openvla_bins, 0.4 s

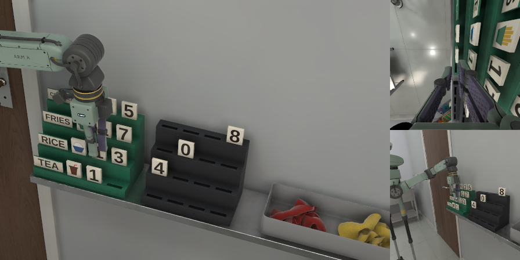R -231 38 1380, -1 79 62, 30 -59 75, 12. Camera 1782, 6 -80 -60

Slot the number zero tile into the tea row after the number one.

192 111 118 121 136 119 26
